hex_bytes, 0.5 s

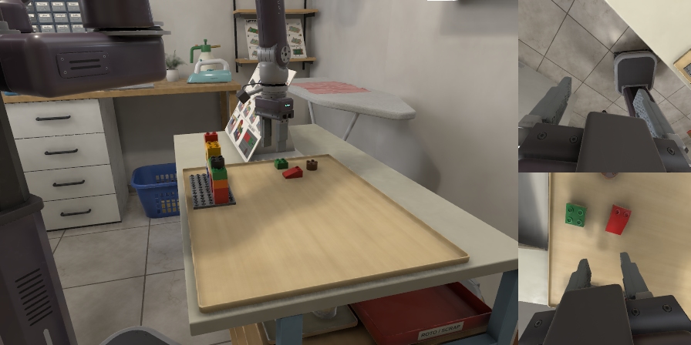R 33 266 871, -1 100 -1, 65 0 -76, 46. L -410 51 1130, 0 100 -1, 68 0 -73, 94. Base. Camera 362, -1 37 93, 100 2 0

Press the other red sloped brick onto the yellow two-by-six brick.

9B394B9C48157F8C608408018047FF800800800000800800800
